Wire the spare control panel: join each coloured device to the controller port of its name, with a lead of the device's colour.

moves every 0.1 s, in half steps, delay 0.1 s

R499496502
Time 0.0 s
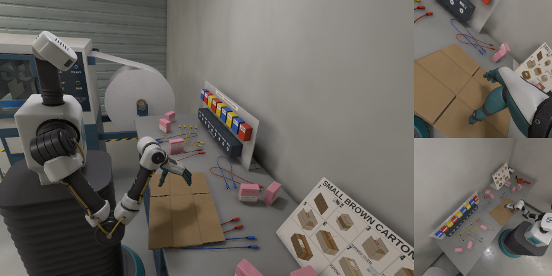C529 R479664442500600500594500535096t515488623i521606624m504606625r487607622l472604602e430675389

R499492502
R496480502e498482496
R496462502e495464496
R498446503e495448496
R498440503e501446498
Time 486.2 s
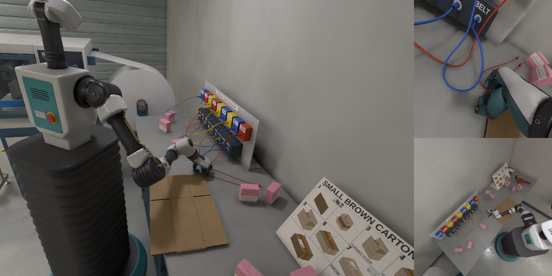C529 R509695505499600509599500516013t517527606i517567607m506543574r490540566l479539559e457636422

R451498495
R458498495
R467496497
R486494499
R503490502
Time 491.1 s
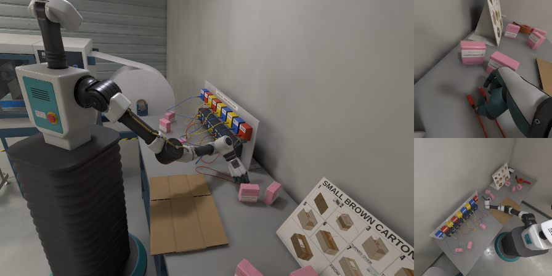C529 R566686483541590514532500405013t517527606i517567607m506543574r490540566l479539559e470633456

R498514493t499496500i499504500
R499532489498498499500
R499536489
R499526492
R499518492
R498514493
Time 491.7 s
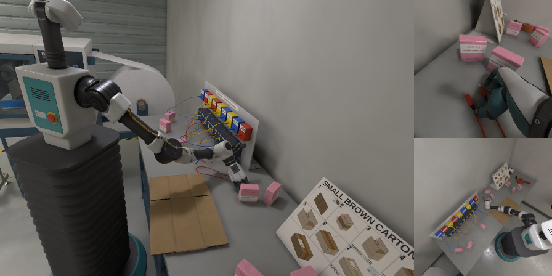C529 R567693481542590514533500405019t516523606i517571607m506543574r490540566l479539559e469635458

R498508496
R498502499
R497500498
Rt500499501
hold
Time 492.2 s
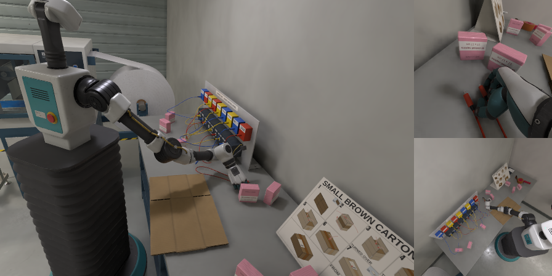C529 R567695480542590514533500405019t517523606i517571607m506543574r490540566l479539559e469635460

hold
Rt500504501i500496501
hold
Ri500495500
Rt500503500i501495500
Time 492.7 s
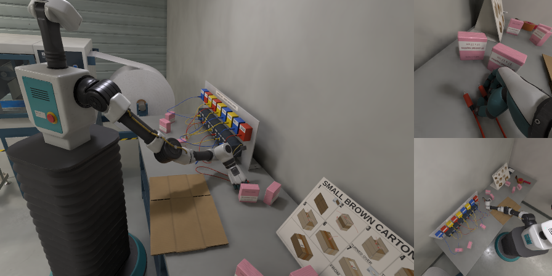C529 R567695480542590514533500405015t517525606i517567608m506543574r490540566l479539559e469635459

Ri501495500
Rt500498500i501495500
Rt499497500i500495500
R497500500i500495500
Ri500495500
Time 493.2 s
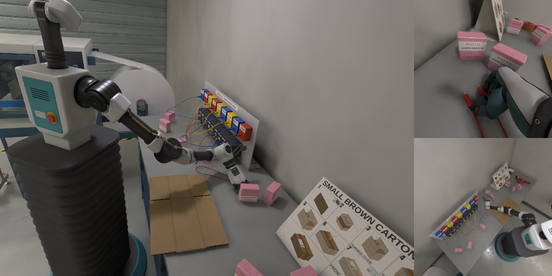C529 R567695480542590514532500405011t518525606i518560608m506543574r490540566l479539559e469635459

Ri500495500
Ri501495500
Ri501495500
Rt500505499i501496497
Rt501516495i502488491m500500498r500500498l500500498
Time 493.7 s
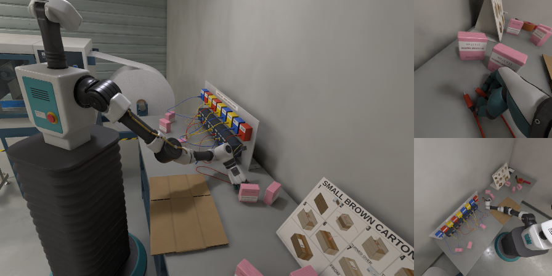C529 R567695480542590514532500405008t517525606i519553608m506543574r490540566l479539559e469635460

Rt503526488i505481483m500500497r500500497l501500497
Rt503525487i505479482m500500497
Rt503525485i506474478m500500497r500500497l501501497
Rt503525484m500500497r500500497
Ri507473477m500500497l500501498
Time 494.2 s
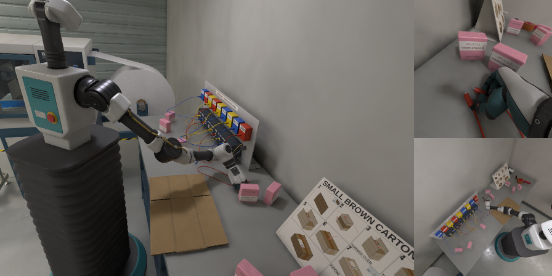C529 R567695480542590514533500405000t518534606i519554608m507543570r490540562l479540555e469635460

Ri507472476m500500497r500500497l500500498
hold
Ri507472476m500500497l501498500
Rm500500498r500501499
hold
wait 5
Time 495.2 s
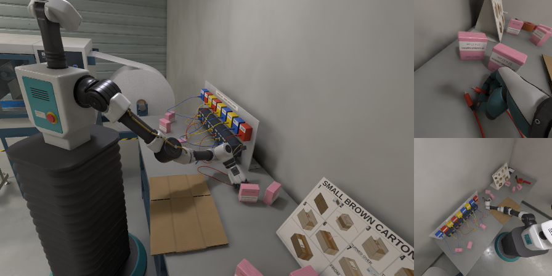C529 R567695480542590514533500405000t518535606i519555609m507543565r491541559l479538554e469635460

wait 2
R496474499492496497500
R492444501482492494500
R487410510477490490500
R478392521477492487500
R473384527480494484500
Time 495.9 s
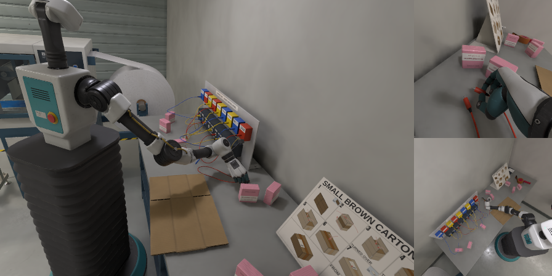C529 R566683481546589506537487408000t518535606i519555609m507543565r491541559l479538554e469635455

R471384531481494485500
R474384530483494486500
R477386530484494488500
R481386528485494486500
R485382526487494487500
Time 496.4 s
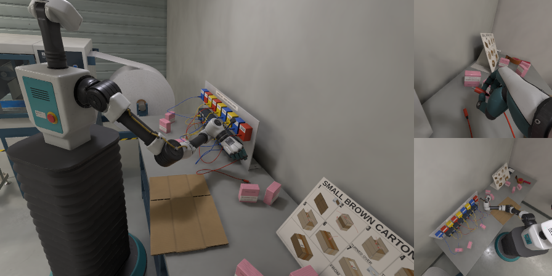C529 R560654488556582495539468414000t518535606i519555609m507543565r491541559l479538554e471633451

R489384524487496487500
R493384525489496489500
R496382525489494489500
R501382521489494489500
R502382517489496489500
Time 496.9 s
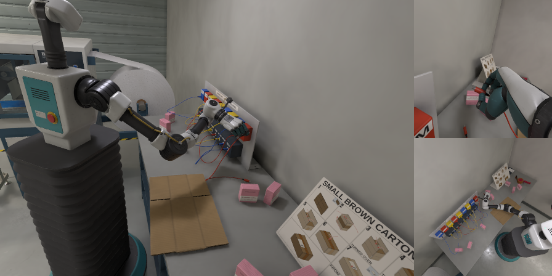C529 R559625494565575490539456419000t518535606i519555609m507543565r491541559l479538554e474628456

R503382512490496490500
R503380510492496491500
R501382506492496491500
R500380500492498494500
R497380495492498494500
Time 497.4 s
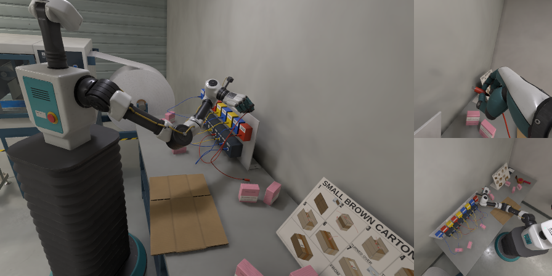C529 R560595497571569486538446425000t518535606i519555609m507543565r491541559l479538554e479621466

R495380491494498495500
R493382487494498495500
R491382483495498496500
R488382480495498496500
R483382476495498496500
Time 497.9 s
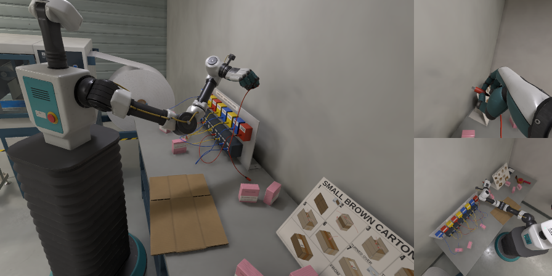C529 R559565494573567484538441428000t518535606i519555609m507543565r491541559l479538554e483609476

R480384474495500496500
R471386472495500496500
R463388469495500496500
R454392464494500498500
R447400461
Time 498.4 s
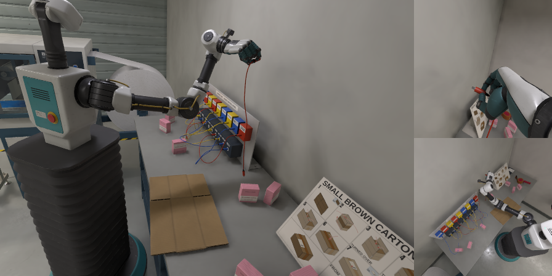C529 R553537487574564481537437431000t518535606i519555609m507543565r491541559l479538554e483594488

R435410457494500501500
R423420452494502501500
R413436449495504503500
R405450446495504503500
R401468445495504503500
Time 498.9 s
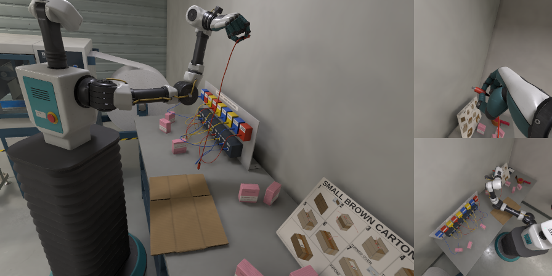C529 R535517475573565477537435433000t518535606i519555609m507543565r491541559l479538554e481580496

R398482443495504506500
R396494444495506506500
R396502444495506506500
R398510445494506508500
R398516445495506509500
